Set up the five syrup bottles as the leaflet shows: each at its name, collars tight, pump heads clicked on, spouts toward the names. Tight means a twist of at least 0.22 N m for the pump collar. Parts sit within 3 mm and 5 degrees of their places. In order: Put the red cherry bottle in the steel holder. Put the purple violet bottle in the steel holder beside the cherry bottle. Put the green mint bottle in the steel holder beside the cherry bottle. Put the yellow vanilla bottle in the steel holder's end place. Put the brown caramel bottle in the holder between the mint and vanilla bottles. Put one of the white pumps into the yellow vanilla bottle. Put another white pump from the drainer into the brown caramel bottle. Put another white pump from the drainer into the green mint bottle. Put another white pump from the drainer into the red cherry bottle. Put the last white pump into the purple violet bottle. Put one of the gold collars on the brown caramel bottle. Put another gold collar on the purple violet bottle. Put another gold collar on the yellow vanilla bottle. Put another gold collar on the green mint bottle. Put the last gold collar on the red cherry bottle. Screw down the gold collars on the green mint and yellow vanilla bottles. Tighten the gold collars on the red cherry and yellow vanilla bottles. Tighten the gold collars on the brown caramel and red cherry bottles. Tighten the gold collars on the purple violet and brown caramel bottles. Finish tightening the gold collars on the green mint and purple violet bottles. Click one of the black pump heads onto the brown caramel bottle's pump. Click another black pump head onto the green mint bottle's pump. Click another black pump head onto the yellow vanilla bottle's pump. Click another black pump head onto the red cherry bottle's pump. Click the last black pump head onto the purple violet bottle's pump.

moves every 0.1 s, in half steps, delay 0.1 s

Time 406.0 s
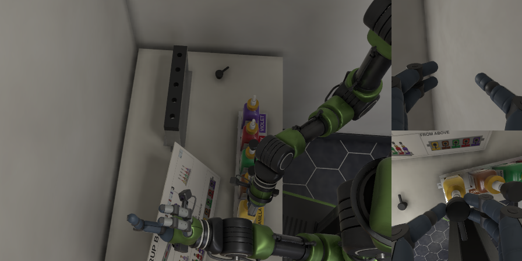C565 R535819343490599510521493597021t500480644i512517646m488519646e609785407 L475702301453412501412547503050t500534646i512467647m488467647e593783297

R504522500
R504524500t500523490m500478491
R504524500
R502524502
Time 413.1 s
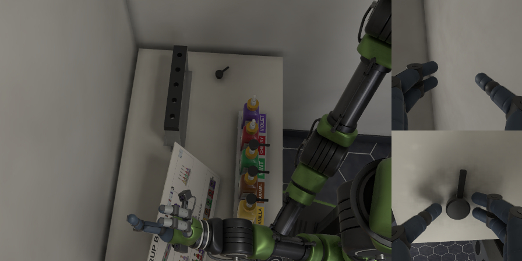C565 R541879287500600505500495600039t500471645i512528646m488528647e577769360 L474702301453412501412547503050t500534646i512467647m488467647e593783297

Rt500505500i500495500m500495500
Rt500505500i500495500m500495500
Rt500505500i500495500m500495500
Rt500505500i500495500m500495500
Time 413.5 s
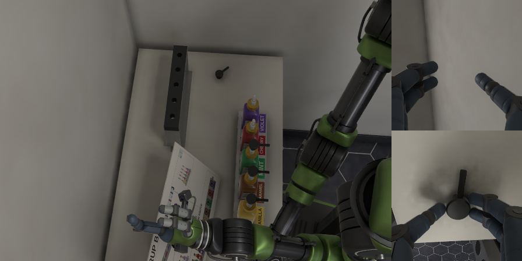C565 R541879287500600505500495600027t500478646i512522647m488522647e578769360 L475702301453412501412547503050t500534646i512467647m488467647e593783297

Rt500505498i500497499m500497499
Rt500514494i500489496m500489496
Rt500523489i500482493m500482493
Rt500525488i500480492m500480492
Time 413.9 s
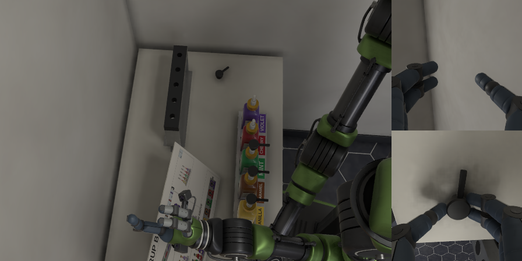C565 R541879287500600505500495600023t500481644i512520646m488521647e578769360 L474702301453412501412547503050t500534646i512467647m488467647e593783297

R502490500i500479492m500479492
R502478500
R504454502t500523490
R506426506498500500500
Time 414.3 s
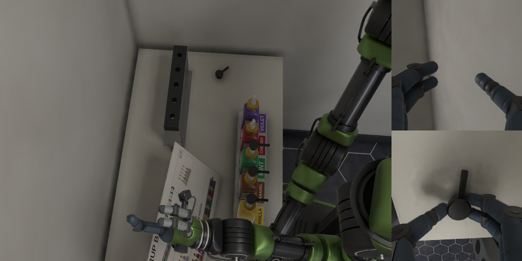C565 R541876287500600505500495600022t500481644i512520646m488521646e579772363 L474702301453412501412547503050t500534646i512467647m488467647e593783297

R509398514494500500500
R513378527488502499500
R520372539484496499500
R528372551480482499500
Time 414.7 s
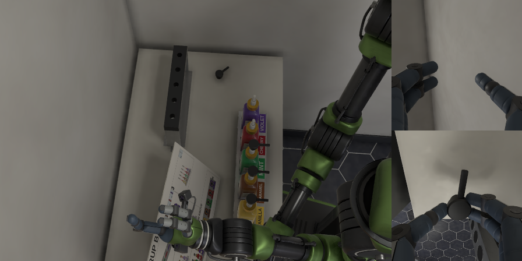C565 R543858290500600499500501600022t500481644i512520646m488521646e588780378 L475702301453412502412547503050t500534646i512467647m488467647e593783297

R535378564476460497500
R541386574474438495500
R543396580472420493500
R544408584474408489500
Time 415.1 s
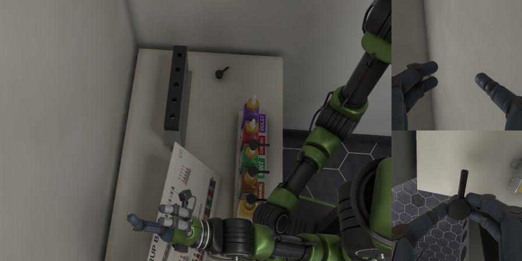C565 R549838301504599486472515595022t500481644i512520646m488521646e596784393 L475702301453412502412547503050t500534646i512467647m488467647e593783297

R542416586474404489500
R538424588474406491500
R530426595466424503500
R517424605453454520500
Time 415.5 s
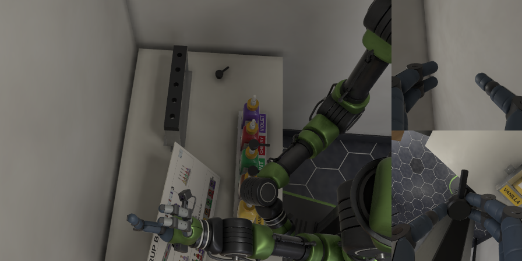C565 R556825315518595476430529565022t500481644i512520646m488521646e598785397 L474702301453412501412547503050t500534646i512467647m488467647e593783297

R505426614444480540500
R491432622447494560500
R485446617461492576500
R487462606478482589500
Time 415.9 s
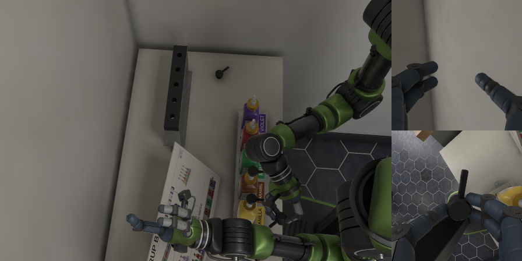C565 R554813334494586450416523549022t500481644i512520646m488521646e618784411 L475702302453412502412547503050t500534646i512467647m488467647e593783297

R496478590498470592500
R509490574514458589500
R513496561526450583500
R510500550535446580500t500522490m500478491
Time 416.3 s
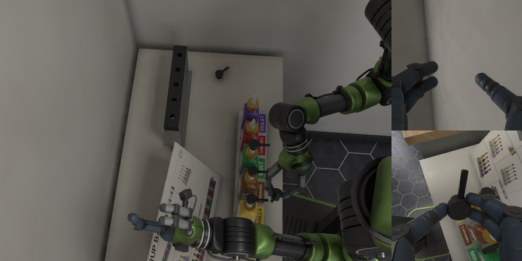C565 R554810348463576447408476530022t500481644i512520646m488521646e635779417 L475702301453412502412547503050t500534646i512467647m488467647e593783297

R504498542539444578500
R498498536543442574500
R497496530549440568500
R495496528553438564500
